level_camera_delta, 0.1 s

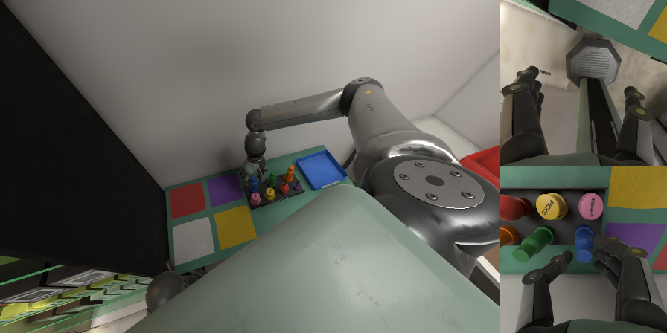R 14 690 424, -1 100 -1, -92 -1 -40, 32, tips 0 -26 145, 23 23 146, 0 24 146, -23 23 146. L -184 704 2, 0 100 0, 83 0 55, 126, tips 0 76 145, 23 -74 147, 0 -74 147, -23 -74 147. Base. Camera 806, 0 82 58, 100 0 0

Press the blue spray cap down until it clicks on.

R500494500500500500501t500500500i500500500m500500500r500500500 L500500500500500500500
